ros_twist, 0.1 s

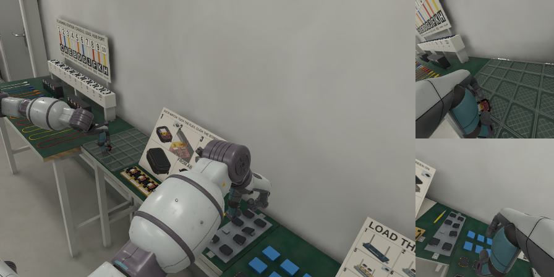R 787 -514 278, -1 1 -100, 100 0 0, 22, tips 24 29 133, 25 87 135, 8 55 93. L 677 397 17, 22 -13 -97, -46 -89 2, 22, tips 24 -29 133, 25 -87 136, 9 -56 80. Base. Camera 302 -979 868, 51 71 -49, 83 -55 8

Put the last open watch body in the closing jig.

right_twist: {linear: {x: 0.000, y: 0.000, z: 0.000}, angular: {x: 0.00, y: 0.00, z: 0.00}}
right_gripper: {position: 0.022}
right_thumb: {thumb_x: 0.000, thumb_y: 0.000, thumb_z: 0.000}
right_index: {index_x: 0.000, index_y: 0.000, index_z: 0.000}
right_middle: {middle_x: 0.000, middle_y: 0.000, middle_z: 0.000}
left_twist: {linear: {x: -0.025, y: 0.005, z: -0.029}, angular: {x: 0.26, y: 0.41, z: 0.00}}
left_gripper: {position: 0.022}
left_thumb: {thumb_x: 0.000, thumb_y: 0.000, thumb_z: 0.000}
left_index: {index_x: 0.000, index_y: 0.000, index_z: 0.000}
left_middle: {middle_x: 0.000, middle_y: 0.000, middle_z: 0.000}
cmd_vel: {linear: {x: 0.000, y: 0.000}, angular: {z: 0.00}}
